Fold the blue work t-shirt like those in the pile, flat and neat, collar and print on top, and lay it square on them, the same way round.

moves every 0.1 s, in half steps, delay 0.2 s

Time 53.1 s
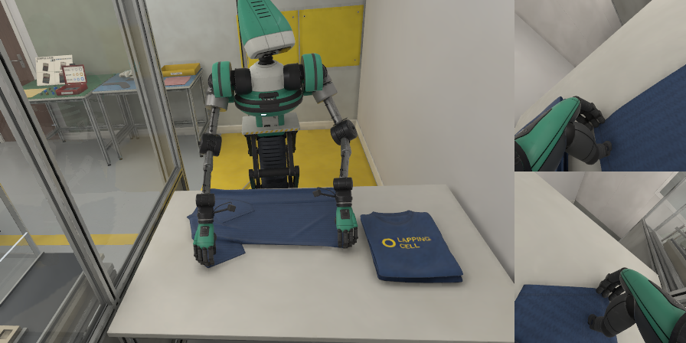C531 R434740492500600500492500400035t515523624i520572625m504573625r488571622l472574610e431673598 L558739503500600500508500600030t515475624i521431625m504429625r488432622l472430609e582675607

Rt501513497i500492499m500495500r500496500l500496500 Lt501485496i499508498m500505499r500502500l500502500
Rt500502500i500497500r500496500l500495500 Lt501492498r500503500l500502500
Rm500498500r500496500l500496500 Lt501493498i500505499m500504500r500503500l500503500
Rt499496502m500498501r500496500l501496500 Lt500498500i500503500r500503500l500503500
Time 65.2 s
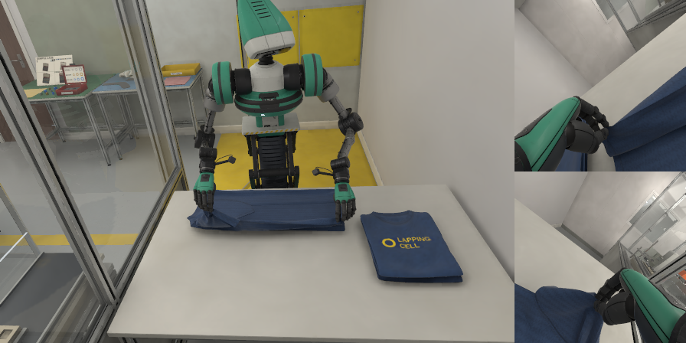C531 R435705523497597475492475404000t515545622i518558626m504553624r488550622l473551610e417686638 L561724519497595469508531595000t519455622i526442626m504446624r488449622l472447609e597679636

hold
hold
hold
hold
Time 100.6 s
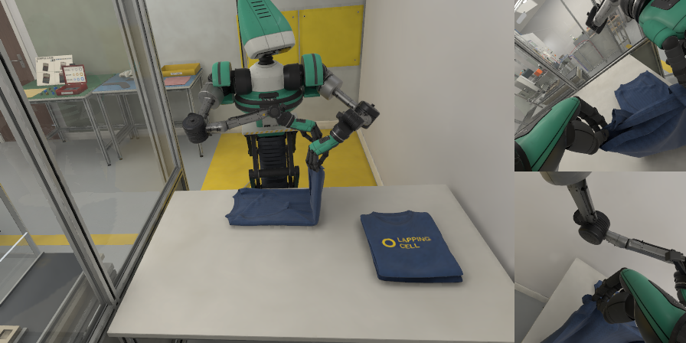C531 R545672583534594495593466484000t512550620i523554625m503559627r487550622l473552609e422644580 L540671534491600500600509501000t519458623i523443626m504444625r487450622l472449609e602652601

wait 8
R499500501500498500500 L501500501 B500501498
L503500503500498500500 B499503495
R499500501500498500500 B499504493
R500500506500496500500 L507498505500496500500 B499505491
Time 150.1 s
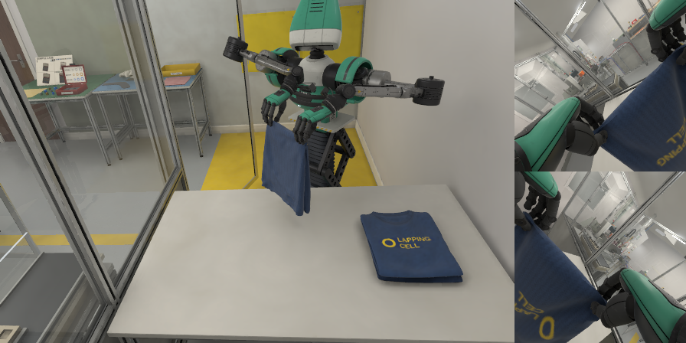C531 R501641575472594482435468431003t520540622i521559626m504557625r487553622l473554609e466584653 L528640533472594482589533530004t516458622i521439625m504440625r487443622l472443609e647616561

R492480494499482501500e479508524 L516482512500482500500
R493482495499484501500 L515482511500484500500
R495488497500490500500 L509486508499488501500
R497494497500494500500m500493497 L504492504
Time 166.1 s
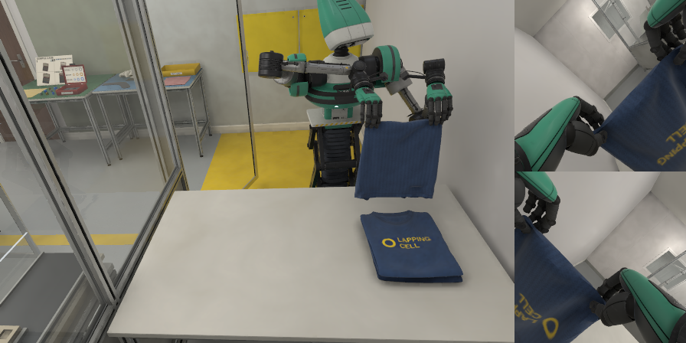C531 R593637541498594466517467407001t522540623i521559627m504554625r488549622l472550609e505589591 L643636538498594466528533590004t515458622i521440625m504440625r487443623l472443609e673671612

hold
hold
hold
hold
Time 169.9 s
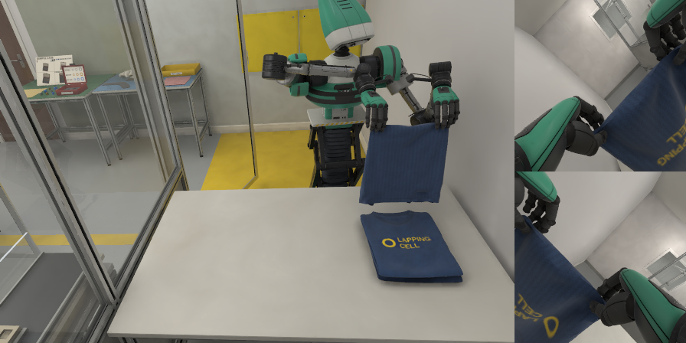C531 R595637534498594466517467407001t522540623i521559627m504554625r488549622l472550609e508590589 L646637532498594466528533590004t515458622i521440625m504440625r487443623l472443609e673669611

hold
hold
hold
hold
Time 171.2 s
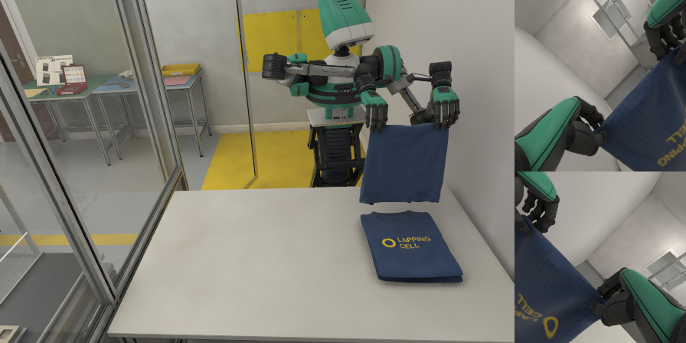C531 R595637534498594466517467407001t522540623i521559627m504554625r488549622l472550609e508590589 L646637532498594466528533590004t515458622i521440625m504440625r487443623l472443609e673669611

R505514514 L506514513
R506516513 L506518513
R505520512 L505520512
R505524509e507502496 L505524509
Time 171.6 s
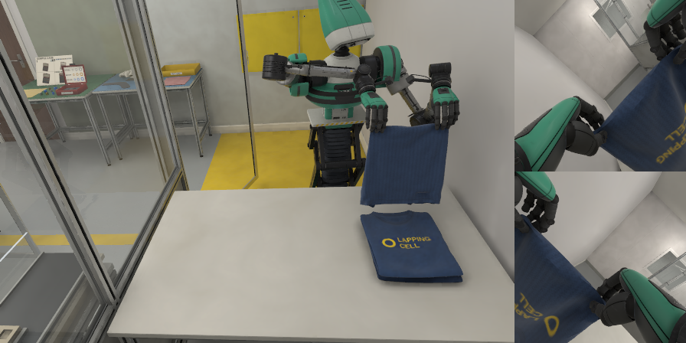C531 R596639536498594466517467407001t522540623i521559627m504554625r488549622l472550609e508591589 L647638533498594466528533590004t515458622i521440625m504440625r487443623l472443609e673671613

R504528504 L504528504
R504528499 L503530500
R500534494 L500532494
R499534490 L501534489
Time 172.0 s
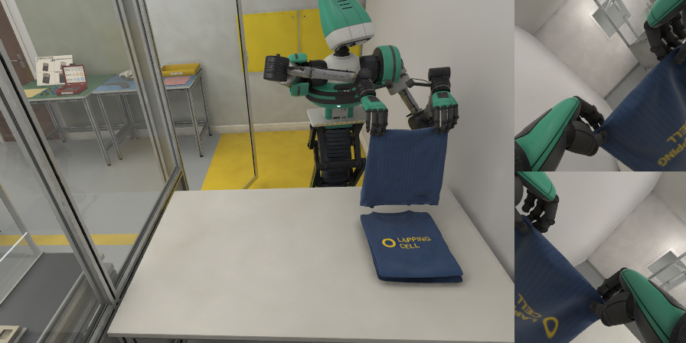C531 R597644538498594466517466407001t522540623i521559627m504554625r488549622l472550609e509592588 L648643535498594466528534590004t515458622i521440625m504440625r487443623l472443609e674674618

R497532484 L498534483
R497532479 L497534479
R499532474 L497532476
R499532472e507514493 L499532474
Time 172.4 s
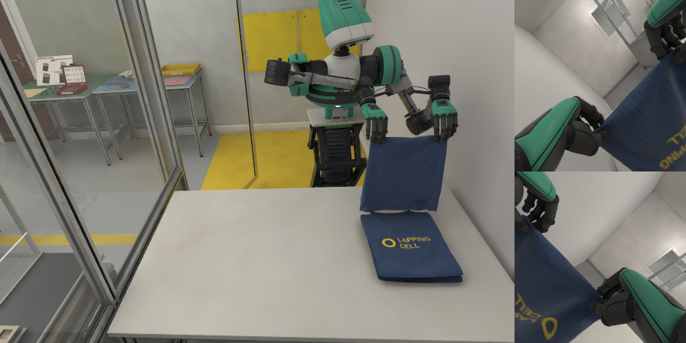C531 R597652535498594466517467407001t522540623i521559627m504554625r488549622l472550609e510596586 L648651532498594466528533590004t515458622i521440625m504440625r487443623l472443609e673677622

R498530470e506512495 L499532472500498500500
R498532470e506512495 L498532470
R498532470501500499500e505520493 L498532470500500500500
R496530469e505522493 L499530469501500499500
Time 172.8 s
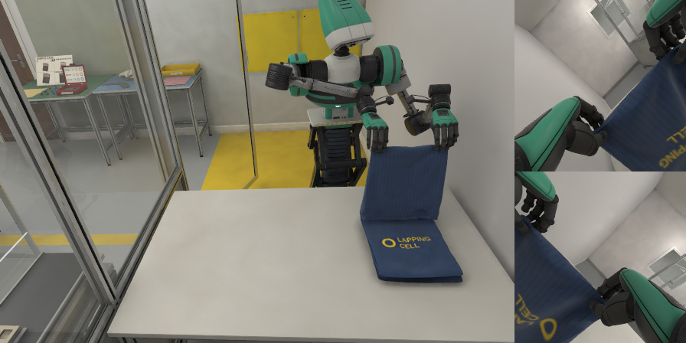C531 R597658530498594466517467407001t522540623i521559627m504554625r488549622l472550609e511599585 L647657528498594466527533590004t515458622i521440625m504440625r487443623l472443609e672678623

R498530467503500500500e507518493 L498532467503500500500
R498530467 L496530466
R498528467 L498530467
R498530467501500499500 L499530469501500499500
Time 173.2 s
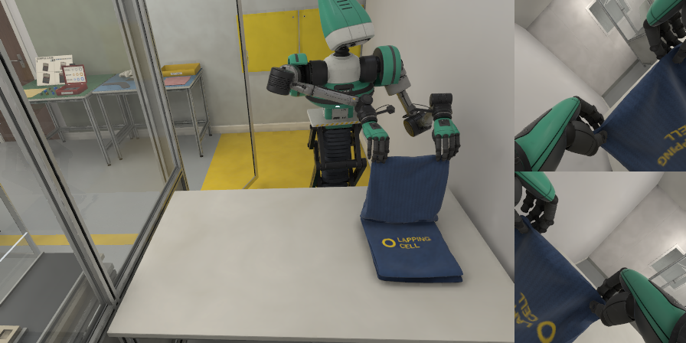C531 R596665523498595468517468407001t522540623i521559627m504554625r488549622l472550609e513603583 L647665520498595468527532591004t515458622i521440625m504440625r487443623l472443609e670678621

R498528467501500499500 L498530470
R496528469 L498528470503500500500
R498528470501500499500 L498528470
R498528470503500500500 L498526470503498500500
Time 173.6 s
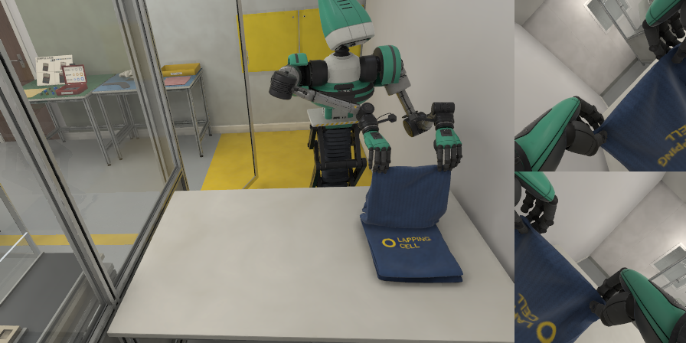C531 R596671517498595469517470406001t522540623i521559627m504554625r488549622l472550609e515607582 L646670514499595469528531591004t515458622i521440625m504440625r487443623l472443609e668678619

R499526472503500500500 L499526472
R497524473503500500500e513510497 L499526474503500500500
R497522473501500499500e513510497 L499524474
R497520476501500499500 L497522476
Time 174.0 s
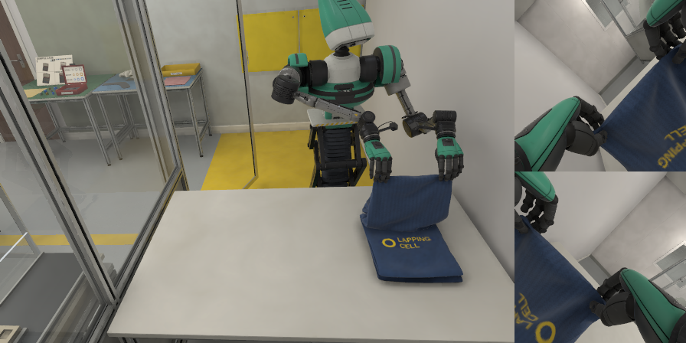C531 R595678510498596471517472406001t522540623i521559627m504554625r488549622l472550609e518611581 L646677507499596471527528592004t515458622i521440625m504440625r487443623l472443609e666676616

R499520477 L499520477501500499500
R498518480503500500500 L498518480
R500516482 L500516482503500500500
R500514484501500499500 L500516484
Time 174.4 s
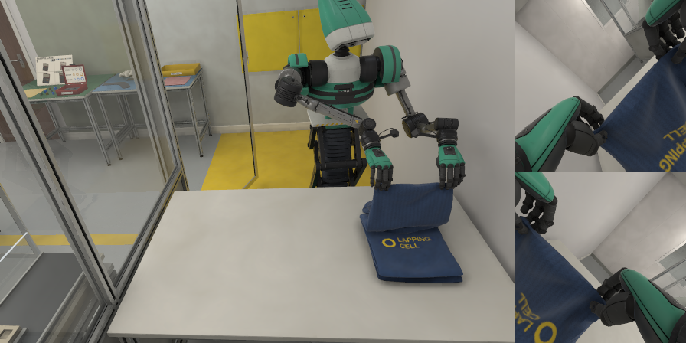C531 R595682505498596472517473405001t522540623i521559627m504554625r488549622l472550609e520614580 L645681502499596473528527592004t515458622i521440625m504440625r487443623l472443609e665675613

R498512486501500499500 L499510487
R499508487 L499510490
R500504494 L499504493500498500500
hold
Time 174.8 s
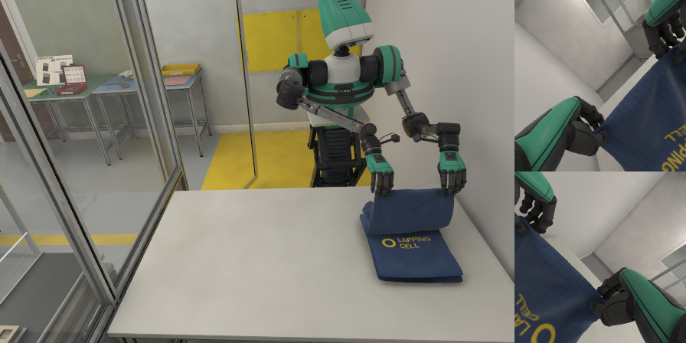C531 R595685502499597474517475405001t522540623i521559627m504554625r488549622l472550609e522616580 L645684499498596474528526593004t515458622i521440625m504440625r487443623l472443609e664674611

hold
hold
hold
hold
hold
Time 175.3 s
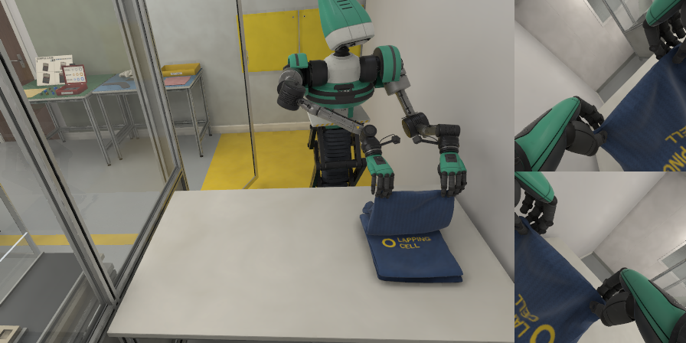C531 R595686501499596474517474405001t522540623i521559627m504554625r488549622l472550609e522616580 L645685498499596474527526593004t515458622i521440625m504440625r487443623l472443609e663674611

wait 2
B504500500
B511500500
B521499500
B527498500
R499506490 B531498500
B530499500
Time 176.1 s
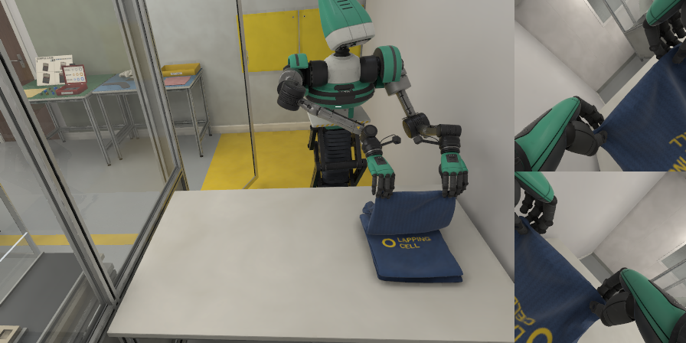C531 R595685496498596473517474405001t522540623i521559627m504554625r488549622l472550609e522616572 L645684494499596473527526593004t515458622i521440625m504440625r487443623l472443609e663674604

L500498503 B526499500
L501496507500500500500 B517499500
hold
B499500500
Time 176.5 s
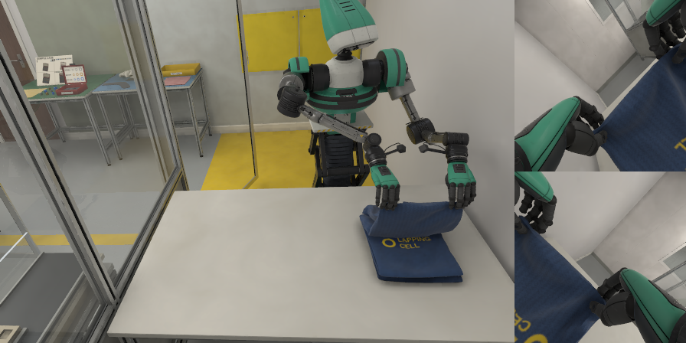C531 R594686483498597474517475405001t522540623i521559627m504554625r488549622l472550609e521617562 L645686480499597474527525593004t515458622i521440625m504440625r487443623l472443609e663674593

B495500500
B490500499
hold
hold
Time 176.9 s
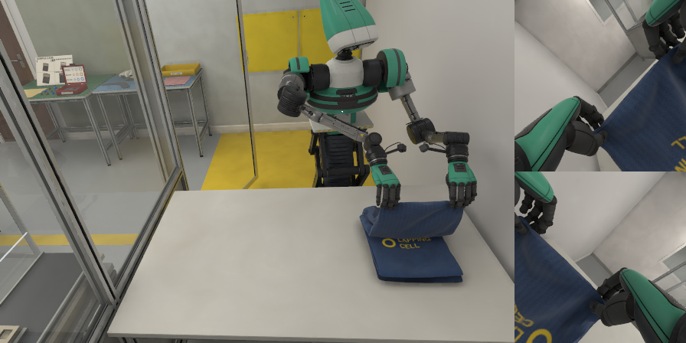C531 R594686485499596474517474405001t522540623i521559627m504554625r488549622l472550609e522616564 L645685482499597474527526593004t515458622i521440625m504440625r487443623l472443609e663674595

hold
hold
hold
hold
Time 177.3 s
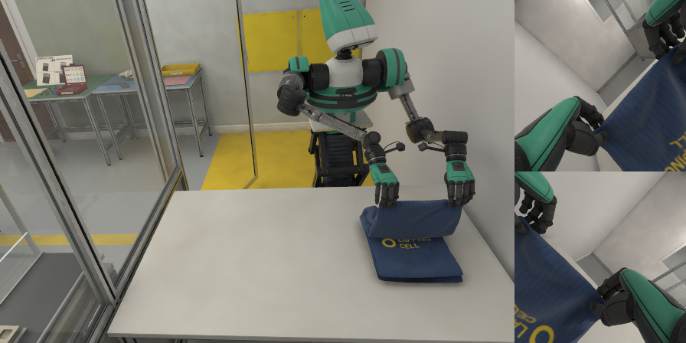C531 R594686487498596474517474405001t522540623i521559627m504554625r488549622l472550609e521616565 L644685484499596474527526593004t515458622i521440625m504440625r487443623l472443609e663674596

hold
hold
hold
hold
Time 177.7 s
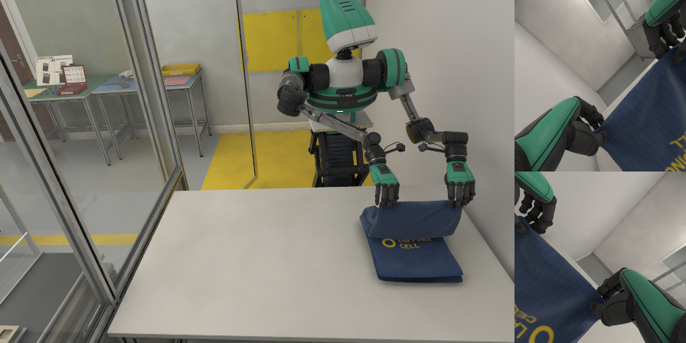C531 R594686486498596474517474405001t522540623i521559627m504554625r488549622l472550609e521617565 L644685484499596474527526593004t515458622i521440625m504440625r487443623l472443609e663674596

hold
hold
hold
hold
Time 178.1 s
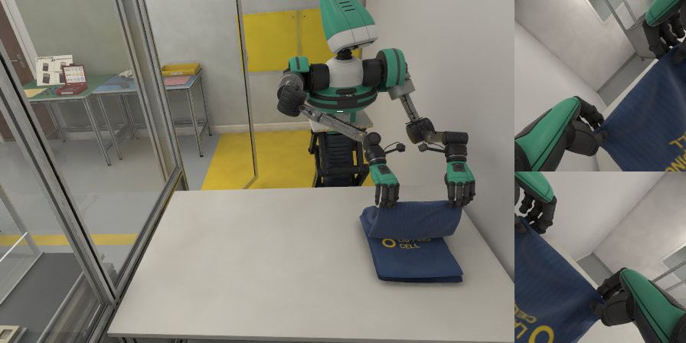C531 R594686486498597474517474405001t522540623i521559627m504554625r488549622l472550609e521617565 L644685484499597474527525593004t515458622i521440625m504440625r487443623l472443609e663674596

hold
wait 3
R500498500500500500500e497504500 L500498500500500500500e500506497
Re496506498 Le502512496
R499498501e493508498 L500498500e502516493
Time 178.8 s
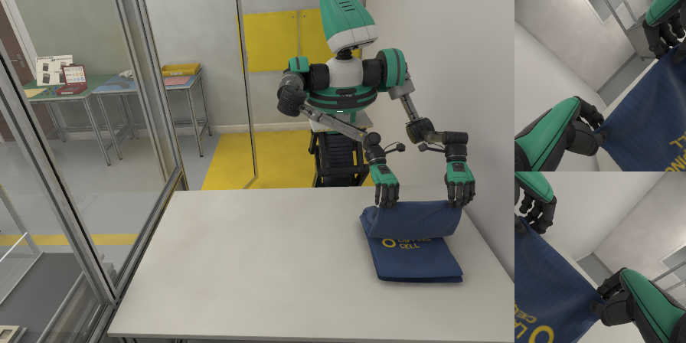C531 R594686486498597474517474405001t522540623i521559627m504554625r488549622l472550609e521617565 L644685484499597474527525593004t515458622i521440625m504440625r487443623l472443609e663674596

Re493508498 L500494500e503518492
Re493510498 Le502520490
R501498501e493514498 Le504524489
R501496501e492514497 Le504524486
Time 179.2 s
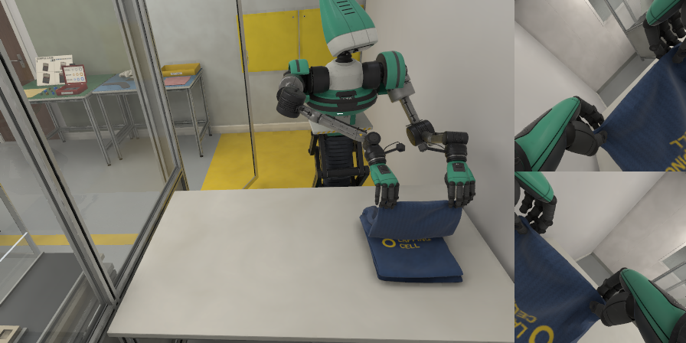C531 R594686486498596474517474405001t522540623i521559627m504554625r488549622l472550609e520619565 L644685484499597474527525593004t515458622i521440625m504440625r487443623l472443609e663678594

Re492516497 Le502528485
Re492518497 L500496500e504530483
Re490520495 Le504532480
R499496501e489522496 Le504532478
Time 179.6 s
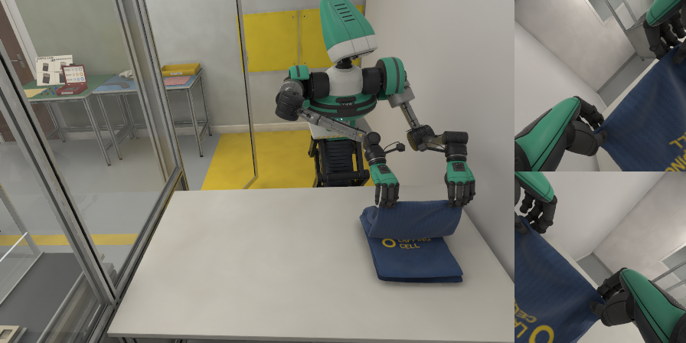C531 R594686486498596474517474405001t522540623i521559627m504554625r488549622l472550609e519622564 L644685484499597474527525593004t515458622i521440625m504440625r487443623l472443609e664684591

Re490524495 Le504532478
Re490524495 Le504532478
Re490524495 L500496500e503532476
Re492526494 L499496501e503532476
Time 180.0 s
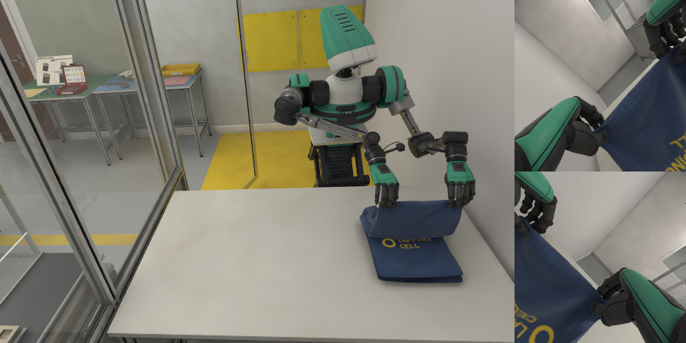C531 R594685486499596474517474405001t522540623i521559627m504554625r488549622l472550609e516627563 L644685484499597474527525593004t515458622i521440625m504440625r487443623l472443609e665690587

Re492526494 Le503530473
R501498501e492526494 Le503530473
Re492528494 Le503530473
Re492528494 Le503530473
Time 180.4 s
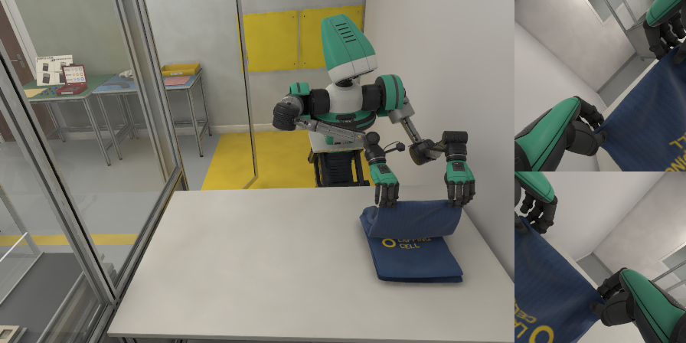C531 R594685486499596474517474405001t522540623i521559627m504554625r488549622l472550609e515632562 L644685484499597474527525593004t515458622i521440625m504440625r487443623l472443609e665697582

R499498501e492528494 Le503528470
Re493528493 Le502528469
R500500503e493530493 Le502528469
Re495530491 Le502528469
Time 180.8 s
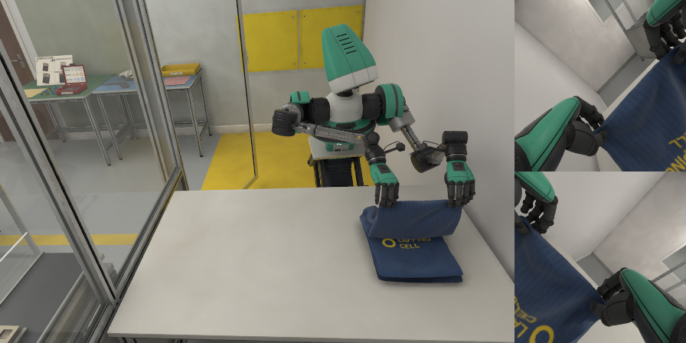C531 R594685486499596474517474405001t522540623i521559627m504554625r488549622l472550609e513638560 L644685484499597474527525593004t515458622i521440625m504440625r487443623l472443609e666703576

R500500500e495530491 Le501528467
Re495532491 Le501528467
Re496532490 Le501526467
Re498526491 L499500499e502522472
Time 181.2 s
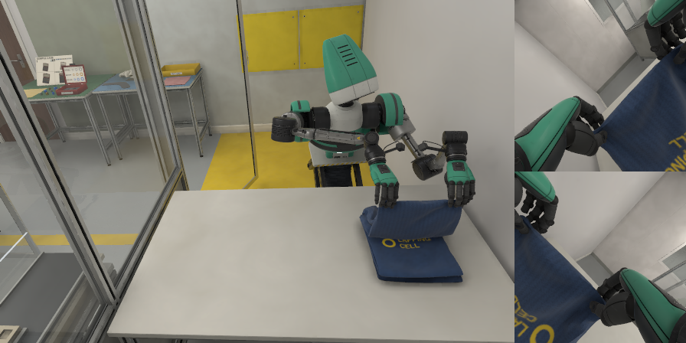C531 R594685486499596474516474405001t522540623i521559627m504554625r488549622l472550609e512645559 L644685484499597474527525593004t515458622i521440625m504440625r487443623l472443609e666709570

R500500503e498522494 Le501516477
R500500503e499518496 Le500512482
Re499514496 Le499512487
R500502500
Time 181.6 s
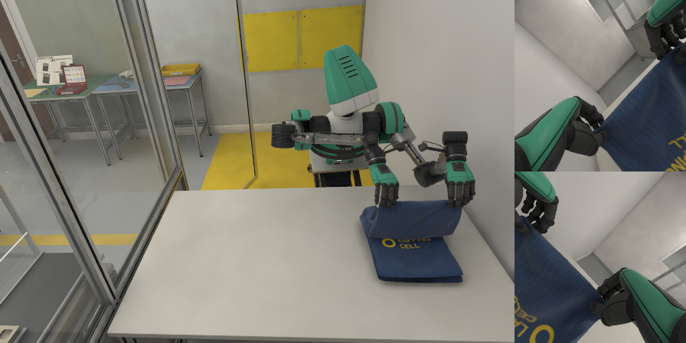C531 R594685486499596474516474405001t522540623i521559627m504554625r488549622l472550609e511650557 L644685484499597474527525593004t515458622i521440625m504440625r487443623l472443609e666712564

Re500510497 L500502500e499508493
R500502500 Le500508494
L500506500501500501500
L500498500
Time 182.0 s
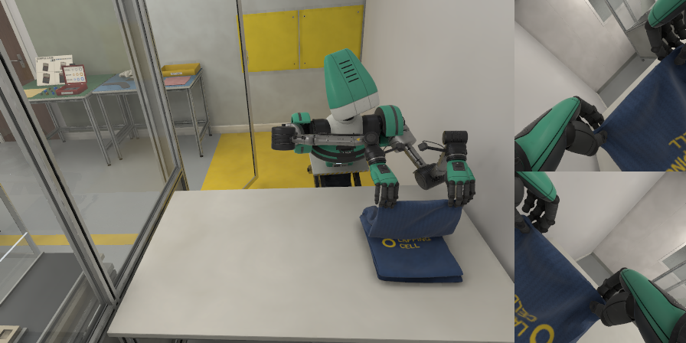C531 R594685486499596474516474405001t522540623i521559627m504554625r488549622l472550609e511652556 L644685484499596474527526593004t515458622i521440625m504440625r487443623l472443609e666714562

hold
hold
hold
hold
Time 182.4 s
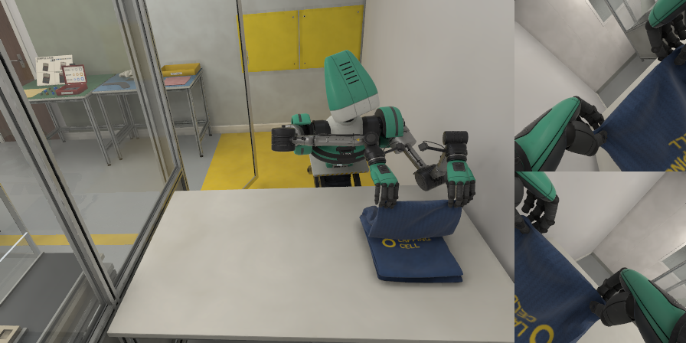C531 R594686486499596474516474405001t522540623i521559627m504554625r488549622l472550609e511652556 L644685484498597474527525593004t515458622i521440625m504440625r487443623l472443609e666714562

hold
hold
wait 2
R502504496501498501500 L499506496
R502510490503496500500 L499512490
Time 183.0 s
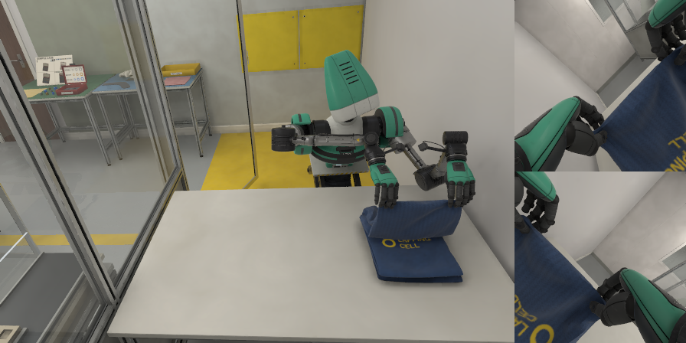C531 R594686486499596474516474405001t522540623i521559627m504554625r488549622l472550609e511652556 L644685484498597474527525593004t515458622i521440625m504440625r487443623l472443609e666714562

R501516486 L498518486501500499500
R498520483503498500500 L498520483
R498524480503500500500 L498524480503500500500
R500526479503500500500 L500526479504500499500
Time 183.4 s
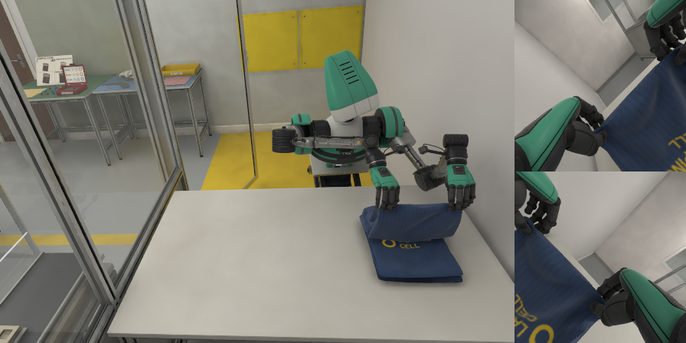C531 R594689484499597475518476405001t522540623i521559627m504554625r488549622l472550609e512653555 L644688481499597475528525593004t515458622i521440625m504440625r487443623l472443609e666714563

R499528477504500499500 L500530476504500499500
R497530476504502499500 L499530474504500499500
R497532473504502499500 L497534473506500500500
R500536473506500500500e513512494 L497534473506500500500
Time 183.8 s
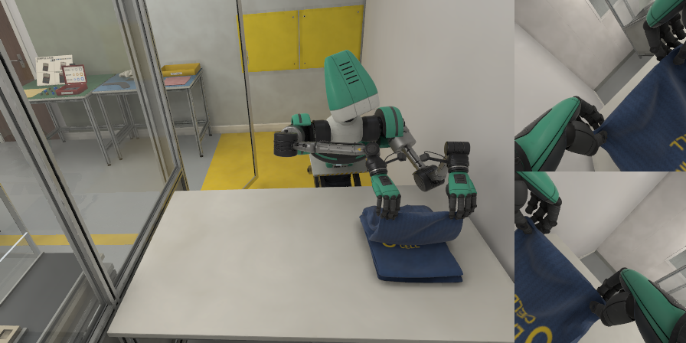C531 R594694479499598478518479404001t522540623i521559627m504554625r488548622l472550609e514657554 L644694476499598478528521594004t515459622i521440625m504440625r487443623l472443609e665715562

R499538472507500499500 L499536472506500500500
R497536473507500499500 L499538472506500500500
R497538473507500499500 L499540472507500499500
R499538472507500499500 L497540473507500499500
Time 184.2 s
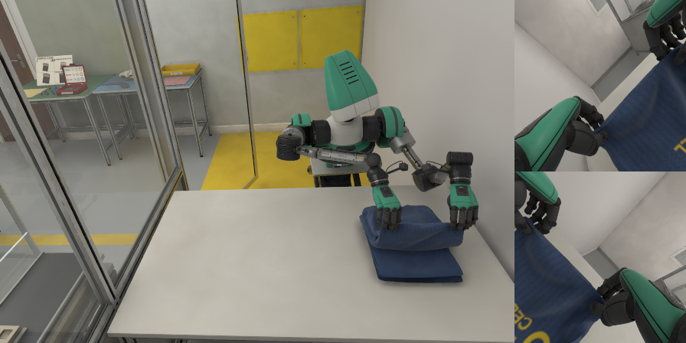C531 R593702474499599483517484403001t522540623i521559627m504554625r488548622l472550609e517660552 L643701470499598483528517595004t515459622i521440625m504440625r487443623l472443609e663714562

R499540472507502499500 L499538472507500499500
R499538474508502501500 L500538473508500501500
R499538474510500499500 L499538474510500499500
R500536476509500498500 L497538476510500499500
